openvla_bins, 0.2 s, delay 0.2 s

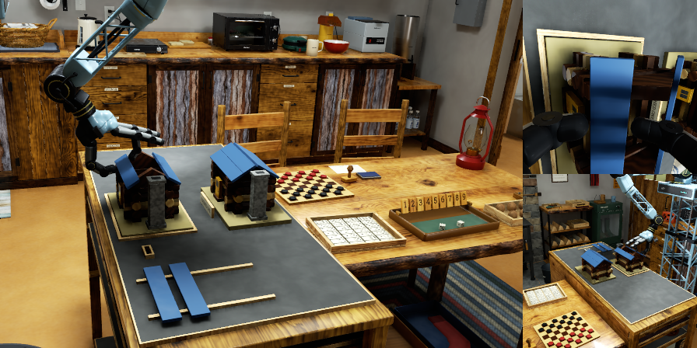R -391 -27 1566, 44 75 49, 82 -56 12, 42, tips 0 -34 158, 30 123 158, 0 31 160, -30 121 160. Camera 1564, 7 -93 -36

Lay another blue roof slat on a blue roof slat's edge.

127 122 125 128 128 128 70 128 128 128 128 128 128 128 128 128 128 128 128
